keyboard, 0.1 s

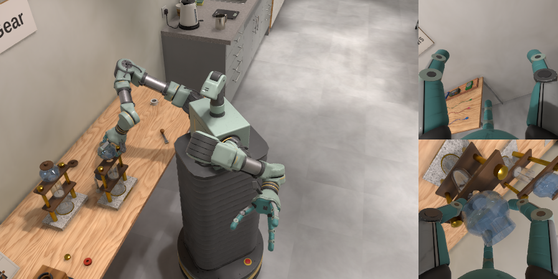R -503 1183 1276, -58 82 1, -81 -58 3, 81, tips 0 -51 147, 41 23 146, -41 24 146. L 143 956 652, -30 7 -95, -95 0 30, 142, tips 0 82 147, 71 -41 147, -71 -41 147. Base. Camera 1500, -1 66 75, 100 1 0

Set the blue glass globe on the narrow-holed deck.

R> f3 x15
